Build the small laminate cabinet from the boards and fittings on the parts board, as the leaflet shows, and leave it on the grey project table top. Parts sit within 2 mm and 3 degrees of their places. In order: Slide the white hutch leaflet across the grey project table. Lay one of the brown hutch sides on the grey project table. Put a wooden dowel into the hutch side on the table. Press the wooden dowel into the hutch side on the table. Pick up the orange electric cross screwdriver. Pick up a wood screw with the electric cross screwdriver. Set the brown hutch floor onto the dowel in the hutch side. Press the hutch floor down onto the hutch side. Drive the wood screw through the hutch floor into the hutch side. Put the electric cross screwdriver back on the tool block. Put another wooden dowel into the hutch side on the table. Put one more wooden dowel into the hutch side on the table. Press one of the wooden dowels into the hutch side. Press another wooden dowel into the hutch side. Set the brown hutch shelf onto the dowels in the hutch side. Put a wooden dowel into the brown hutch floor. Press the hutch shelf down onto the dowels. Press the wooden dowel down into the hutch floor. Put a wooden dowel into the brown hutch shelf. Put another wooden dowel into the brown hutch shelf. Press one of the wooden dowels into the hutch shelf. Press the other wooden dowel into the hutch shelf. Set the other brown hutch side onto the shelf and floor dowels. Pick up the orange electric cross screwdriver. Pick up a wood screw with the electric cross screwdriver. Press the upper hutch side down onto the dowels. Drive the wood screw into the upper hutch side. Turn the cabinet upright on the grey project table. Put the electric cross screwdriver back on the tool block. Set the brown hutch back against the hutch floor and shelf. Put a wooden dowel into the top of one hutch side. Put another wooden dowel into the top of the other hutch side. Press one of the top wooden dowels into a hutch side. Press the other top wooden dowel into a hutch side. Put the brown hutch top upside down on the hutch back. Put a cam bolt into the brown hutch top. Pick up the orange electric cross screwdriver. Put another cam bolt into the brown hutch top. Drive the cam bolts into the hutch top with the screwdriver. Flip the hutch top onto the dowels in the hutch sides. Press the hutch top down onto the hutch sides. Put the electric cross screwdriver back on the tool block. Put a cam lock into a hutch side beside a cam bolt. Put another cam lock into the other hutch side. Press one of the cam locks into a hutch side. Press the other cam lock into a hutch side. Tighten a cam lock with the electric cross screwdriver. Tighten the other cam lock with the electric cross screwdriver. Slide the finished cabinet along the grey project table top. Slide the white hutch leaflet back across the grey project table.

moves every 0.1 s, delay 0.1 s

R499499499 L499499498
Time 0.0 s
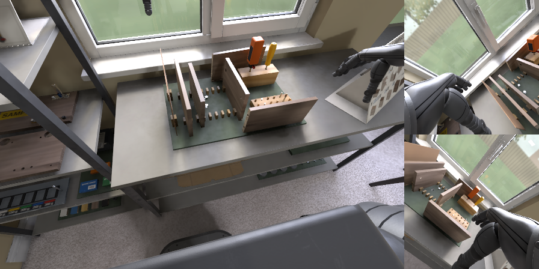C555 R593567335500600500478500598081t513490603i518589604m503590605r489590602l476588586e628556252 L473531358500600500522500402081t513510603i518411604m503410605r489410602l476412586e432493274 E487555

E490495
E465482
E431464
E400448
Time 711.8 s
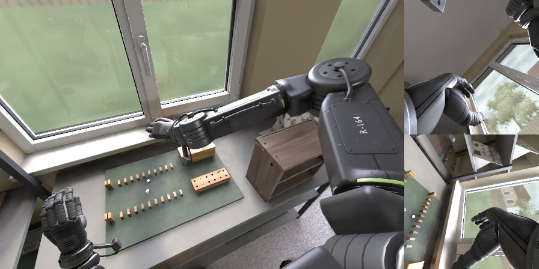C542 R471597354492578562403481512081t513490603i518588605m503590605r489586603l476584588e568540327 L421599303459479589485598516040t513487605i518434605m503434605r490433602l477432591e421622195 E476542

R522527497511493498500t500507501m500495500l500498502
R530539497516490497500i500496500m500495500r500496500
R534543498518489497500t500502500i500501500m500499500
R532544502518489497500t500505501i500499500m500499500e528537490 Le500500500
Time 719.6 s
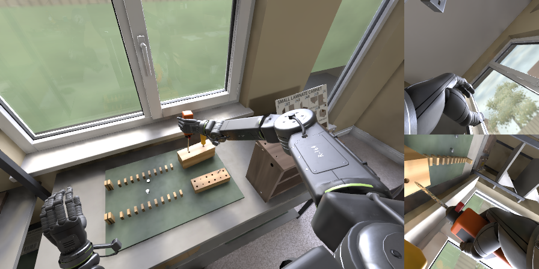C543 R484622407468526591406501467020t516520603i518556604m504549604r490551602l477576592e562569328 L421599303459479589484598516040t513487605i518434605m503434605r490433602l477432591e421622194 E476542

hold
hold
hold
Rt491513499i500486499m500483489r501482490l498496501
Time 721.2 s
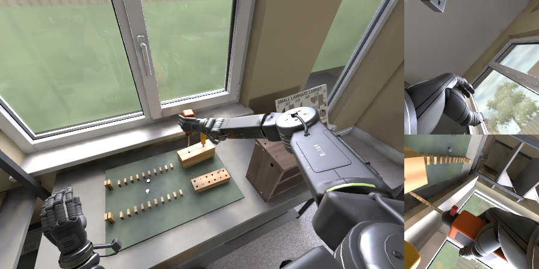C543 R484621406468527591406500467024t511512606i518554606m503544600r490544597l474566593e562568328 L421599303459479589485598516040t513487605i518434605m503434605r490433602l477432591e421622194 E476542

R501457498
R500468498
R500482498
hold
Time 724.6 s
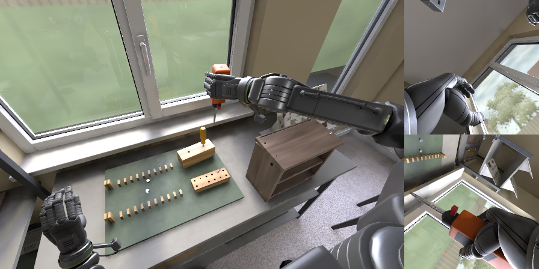C542 R512559371481520596402501480024t511512606i518554606m503544600r490544597l474566593e609553300 L421599303459479589484598516040t513487605i518434605m503434605r490433602l477432591e421622195 E476542

hold
hold
R499499498
hold
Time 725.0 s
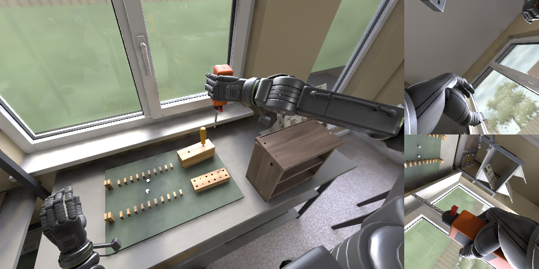C542 R512558367477519595403501476024t511512606i518554606m503544600r490544597l474566593e611553298 L421599303459479589484598516040t513487605i518434605m503434605r490433602l477432591e421622195 E476542

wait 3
R499499498
hold
hold
R499499498
L501500501499501500500
L503501508497504500500
L506504519493509501500
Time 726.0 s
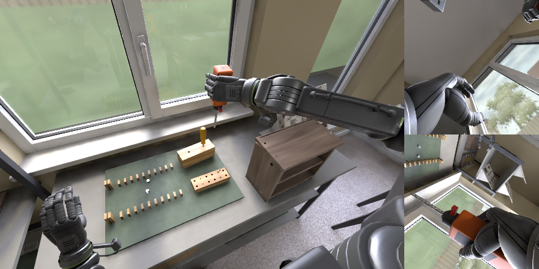C542 R512558367477519595403501476024t511512606i518554606m503544600r490544597l474566593e611553298 L421599303459479589484598515040t513487605i518434605m503434605r490433602l477432591e421622195 E476542

L510507531488514502500e490498517
L514511542483519502500e488497522
L517516551477523501500e486496528
L518522556471525501500e482494533
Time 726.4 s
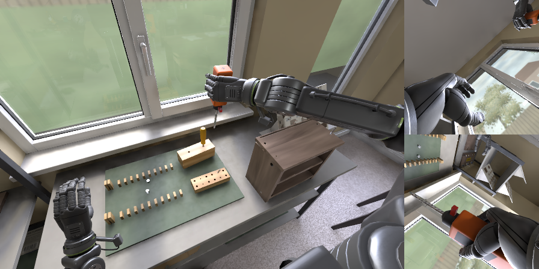C542 R512558367477519595403501476024t511512606i518554606m503544600r490544597l474566593e611553298 L424601313471489595484599507040t513487605i518434605m503434605r490433602l477432591e418622200 E476542

L516528557465526501500e479491536
L511532554459524500500e476487539
L504536549454520499500
L495537541451514499500e475480542
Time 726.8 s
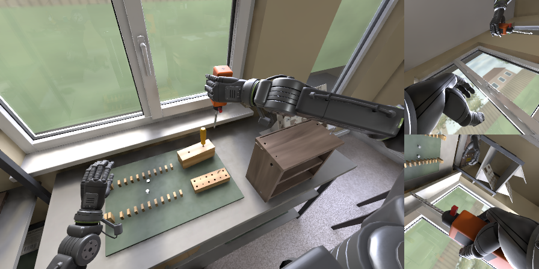C542 R512559367477519595403501476024t511512606i518554606m503544600r490544597l474566593e611553298 L431611332499524597481595476040t513487605i518434605m503434605r490433602l477432591e412620211 E476542

L485535531449508499500e475477542
L474530521449501499500e476474541
L465523510450495499500e477472539
L459515501453489499500e480470536
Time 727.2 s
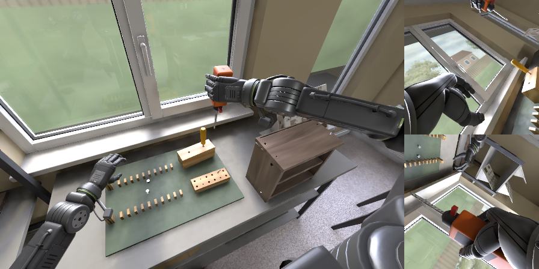C543 R512559366477519595403501476024t511512606i518554606m503544600r490544597l474566593e611553298 L428625344511572569477569432040t513487605i518434605m503434605r490433602l477432591e404613225 E476542

L457507494457485500500e482470532
L457499489462483501500e485472528
L461494486468482502500e487475524
L467491485474484502500e490479519
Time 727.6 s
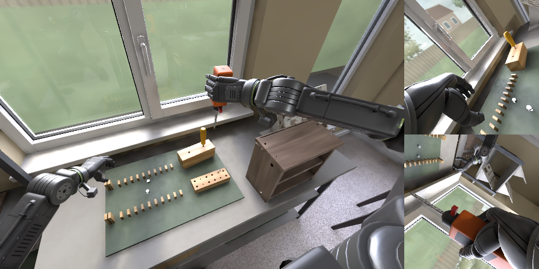C543 R512559366477519595403501476024t511512606i518554606m503544600r490544597l474566593e611553298 L415630342505596527489527404040t513487605i518434605m503434605r490433602l477432591e398604235 E476542

L475491487481487502500e493483514
L483493490487491502500
hold
hold
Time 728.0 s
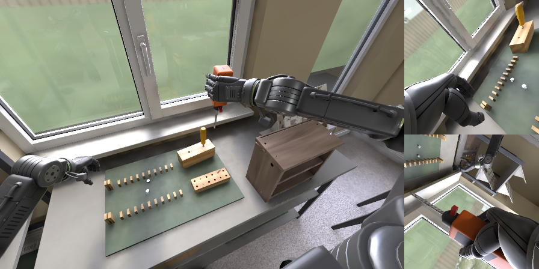C543 R512558366477519595403501476024t511512606i518554606m503544600r490544597l474566593e611553297 L405628338501600502505502400040t513487605i518434605m503434605r490433602l477432591e395598240 E476542

hold
L500499498
hold
hold
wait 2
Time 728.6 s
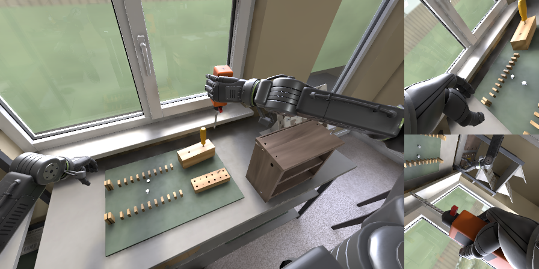C543 R512558366477519595403501476024t511512606i518554606m503544600r490544597l474566593e611553297 L404628337500600500506500400040t513487605i518434605m503434605r490433602l477432591e395597241 E476542

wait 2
L499499498
Lt500504500i500495501m500497500r500503500
Lt500512501i501486501m501490501r500515493l501510499
Lt500519500i502482500m501482501r501531475l504528489
Lt500519498i502484498m502481500r502528460l505534471
Li501490498m501486499r502515467l503523464
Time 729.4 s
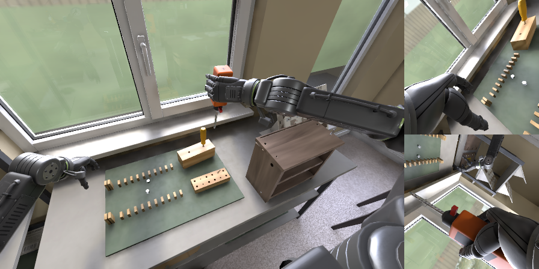C543 R512558366477519595403501476024t511512606i518554606m503544600r490544597l474566593e611553297 L404628337500600500506500400071t513503605i519418606m504420606r490459585l480454585e395597240 E476542

Lr501502480l501506472
Ll500499487
Lr500500496l500499495
B500499500
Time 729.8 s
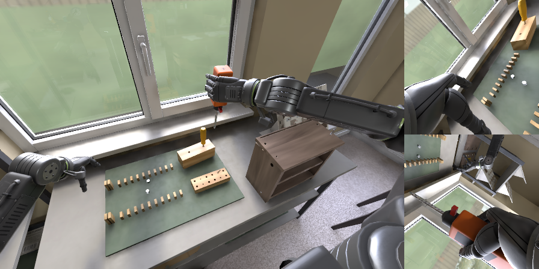C543 R512558366477519595403501476024t511512606i518554606m503544600r490544597l474566593e611553297 L404628337500600500506500400081t513511603i520410604m505410605r492466557l482467551e395597240 E476542

B498494500
B496486500
B494478500
B492470499
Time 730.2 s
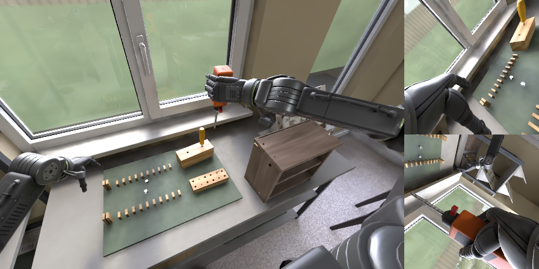C542 R513558366477519595403502476024t511512606i518554606m503544600r490544597l474566593e612553297 L405628337500600500506500400081t513511603i520411604m505410605r492467555l482467550e395597240 E476542

B489462499
B487455499
B486449500
B485444499
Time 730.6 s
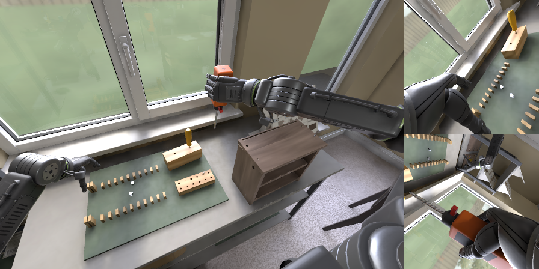C543 R512558366477519595403501476024t511512606i518554606m503544600r490544597l474566593e609553297 L404628337500600500506500400081t513511603i520411604m505410605r492467555l482467550e393597240 E476542

B483440499
B482436499
B481433499
B481432499
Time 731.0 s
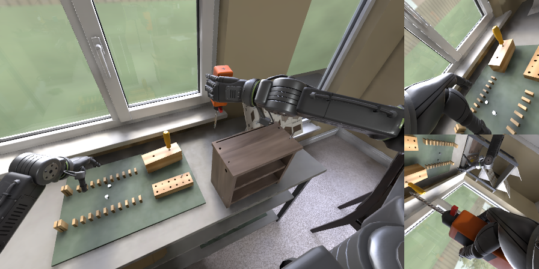C543 R512558366477519595403501476024t511512606i518554606m503544600r490544597l474566593e608553297 L404628337500600500506500400081t513511603i520411604m505410605r492467555l482467550e392597240 E476542

L501499499 B481432499
B481432499
B482433499
B482436499
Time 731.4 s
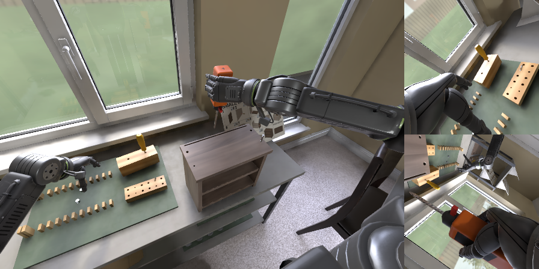C543 R512558366477519595403501476024t511512606i518554606m503544600r490544597l474566593e607553297 L404628337500600500506500400081t513511603i520411604m505410605r492467555l482467550e391597240 E476542

B483440499
B485445499
B487451500
B488457500
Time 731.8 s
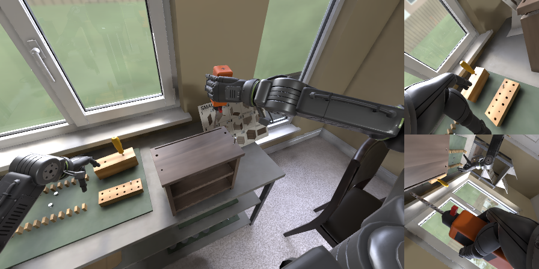C543 R512558366477519595403501476024t511512606i518554606m503544600r490544597l474566593e607553297 L404627337500600500506500400081t513511603i520411604m505410605r492467555l482467550e391597240 E476542

B489464500
B492471499
B494479499
B496487500
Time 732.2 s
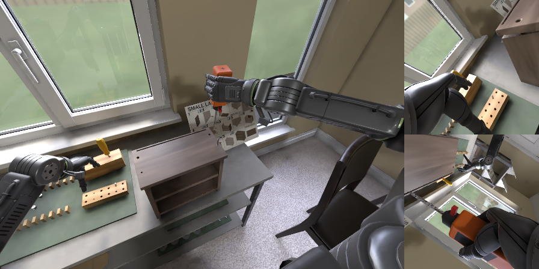C543 R512558366477519595403501476024t511512606i518554606m503544600r490544597l474566593e609553298 L403627337500600500506500400081t513511603i520411604m505410605r492467555l482467550e393597240 E476542

hold
hold
hold
hold
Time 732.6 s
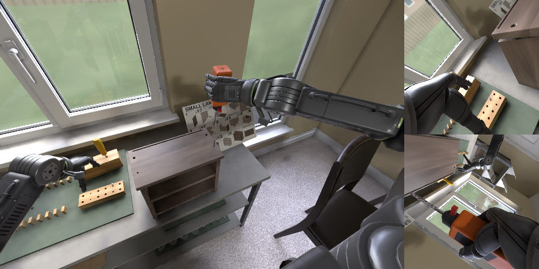C543 R512558366477519595403501476024t511512606i518554606m503544600r490544597l474566593e611553298 L404628337500600500506500400081t513511603i520411604m505410605r492467555l482467550e395597240 E476542

hold
hold
E512499
E537496
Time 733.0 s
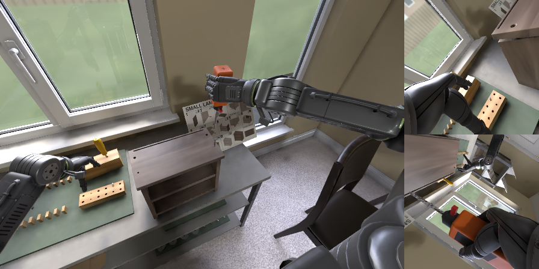C543 R512558366477519595403501476024t511512606i518554606m503544600r490544597l474566593e611553297 L404627337500600500506500400081t513511603i520411604m505410605r492467555l482467550e395597241 E476542

E565494
E582492
E576493
E551495
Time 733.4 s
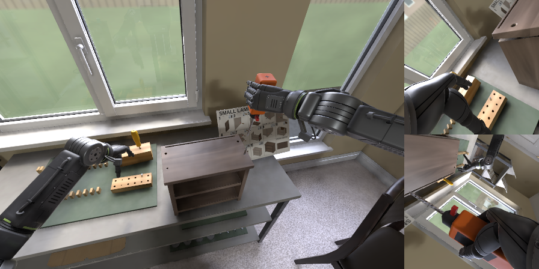C541 R546559359501519598400501501024t511512606i518554606m503544600r490544597l474566593e625554267 L434628358500600500481500402081t513511603i520411604m505410605r492467555l482467550e401598267 E491541

hold
hold
hold
hold
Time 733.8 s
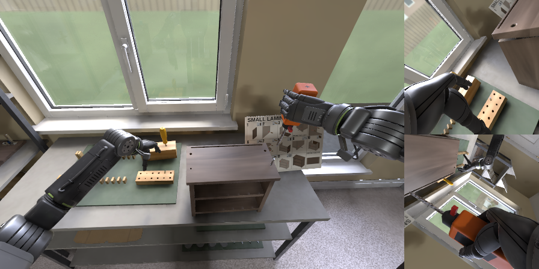C540 R563559352514519597401501514024t511512606i518554606m503544600r490544597l474566593e629554251 L452628365500600500468500405081t513511603i520411604m505410605r492467555l482467550e407598279 E498540

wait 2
L502515506t500497501i500503501m500503500
L504530514t500491501i500509501m500509500
L506543520t500489501i500511501m500512500
L507546523t500488500i500512500m500512500
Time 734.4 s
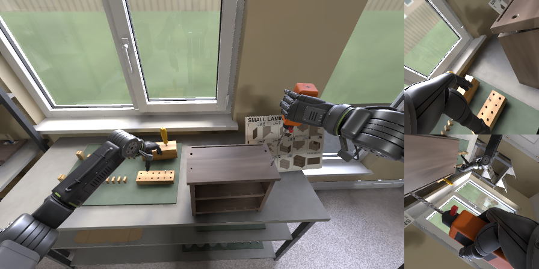C540 R563559352514519597401501514024t511512606i518554606m503544600r490544597l474566593e629554251 L453634368500600499468499405075t513505605i520418606m505416605r492467555l482467550e409599280 E498540

L508547523t500489500i500511500m500512500
L508546522t500488500i500511500m500512500
L507542519t500486500i500511500m500512500
L505536516t500488500i500511500m500512500
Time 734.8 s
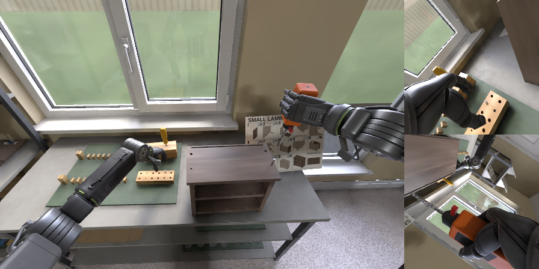C540 R563559352514519597401501514024t511512606i518554606m503544600r490544597l474566593e629554251 L455650376500600499468499405045t513490605i520432606m505432605r492467555l482467550e418601284 E498540

L504528512t500490500i500511500m500510500
L503519509t500497500i500506500m500505500
L502511505t500497500i500504500m500503500
L500505502t500496499i500504499m500503499
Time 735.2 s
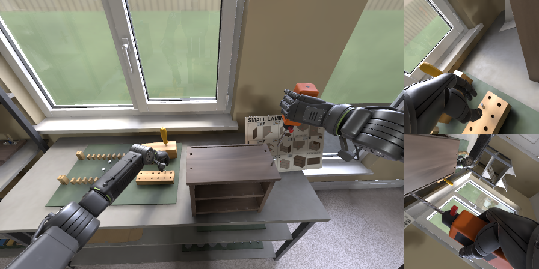C540 R563559352514519597401501514024t511512606i518554606m503544600r490544597l474566593e629554251 L457659380500600499468499405024t513480605i520443606m505443605r492467555l482467550e427602288 E498540

L500502500t502482494i499510497m500510496r500499498l501499499
Lt500497499i500502499m500502499r500499500l501500500
Lt500504501i500496501m500497501r500500501
Lt499508503l500500501
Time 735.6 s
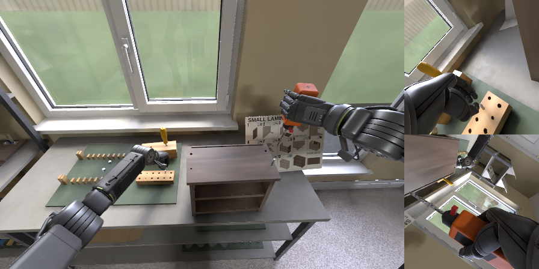C540 R563559352514519597401501514024t511512606i518554606m503544600r490544597l474566593e629554251 L457660381500600500468500405009t513471602i519449604m505448604r492466555l483467549e429601289 E498540

hold
hold
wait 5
L498504499
L497508499501499499500
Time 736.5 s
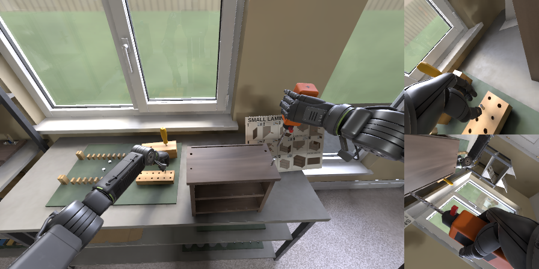C540 R563559352514519597401501514024t511512606i518554606m503544600r490544597l474566593e629554251 L457660381500600500468500405020t513477605i520444605m505444605r492466556l482467550e429601289 E498540

L497512499
L497512499
L498512499
L499512499
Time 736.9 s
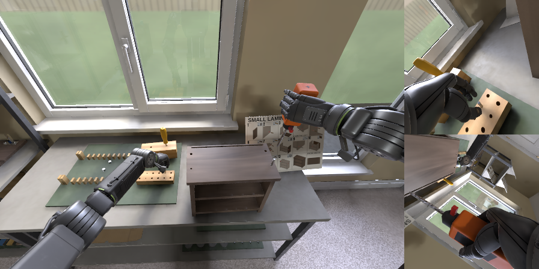C540 R563559352514519597401501514024t511512606i518554606m503544600r490544597l474566593e629554251 L456664381500600500469500405020t513477605i520444605m505444605r492466556l482467550e430602289 E498540

L500512499
L499511499
L500507498
hold
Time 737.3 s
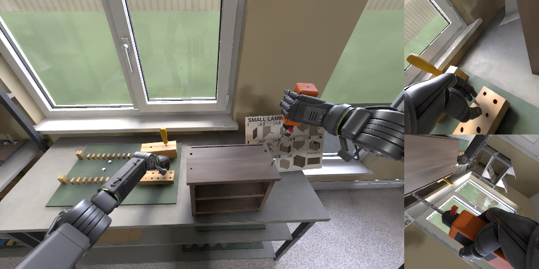C540 R563559352514519597401501514024t511512606i518554606m503544600r490544597l474566593e629554251 L456668381501600500469500405020t513477605i520444605m505444605r492466556l482467550e433602290 E498540

L499500498
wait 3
Lt500494500i500505500m500504500
hold
Lt500494500i500505500m500505500
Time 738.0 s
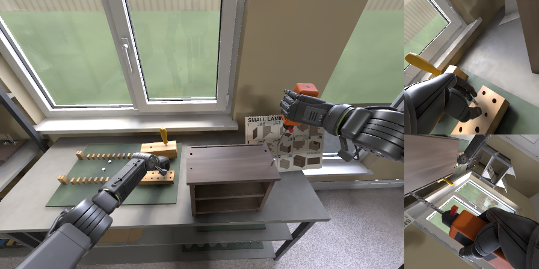C540 R563559352514519597401501514024t511512606i518554606m503544600r490544597l474566593e629554251 L456669381500600500469501405018t513476605i520445605m505445605r492466556l482467550e434602290 E498540

Lt500496500i500505500m500505500
Lt500497500m500505500
Lt500495498i500503499m500502499r500500499l500500499
Lt500499500i500501500m500501500r499500500l500501500
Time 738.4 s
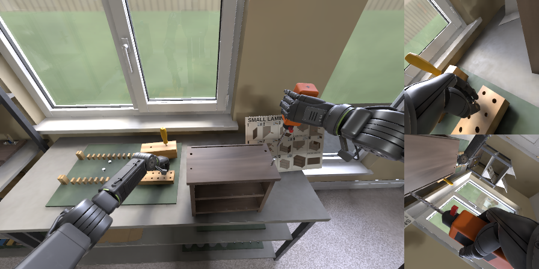C540 R563559352514519597401501514024t511512606i518554606m503544600r490544597l474566593e629554251 L456669381500600500469501405005t513469605i520452606m505452605r492466556l482467550e434602290 E498540

hold
Lt500499500i500501500
Lt500501500i500501500
Lr501500500l500499500
